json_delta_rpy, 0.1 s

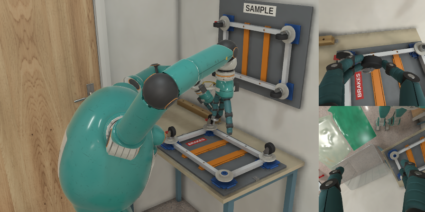R 366 -243 1191, 0 0 -100, 0 100 0, 126, tips 0 -75 146, 12 74 147, -12 74 147. L 493 300 987, 56 14 -82, 27 -96 2, 39, tips 0 29 144, 12 -26 146, -12 -28 146. Base. Camera 54 -1304 1691, 9 92 -38, 99 -11 -3

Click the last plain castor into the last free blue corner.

{"left": {"position": {"x": 4.5, "y": -23.2, "z": -1.1}, "rotation": {"roll": 0.2, "pitch": -0.3, "yaw": 0.7}, "grip": 0.19}}
